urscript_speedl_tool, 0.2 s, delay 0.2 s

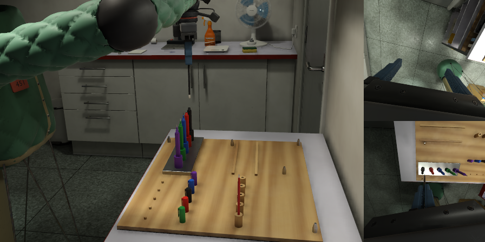R 11 254 1284, 0 100 0, 8 0 -100, 4. L 18 235 1813, 0 100 0, -18 0 -98, 110. Base. Camera 555, -1 34 94, 100 4 0

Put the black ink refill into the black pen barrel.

speedl(in_tool([-0.002, 0.003, 0.042, 0.00, 0.00, 0.00]), a=5) # right
rq_move(255) # right
speedl(in_tool([0.002, 0.003, -0.001, 0.00, 0.00, 0.00]), a=5) # left
rq_move(0) # left
set_base([0.000, 0.000, 0.00])
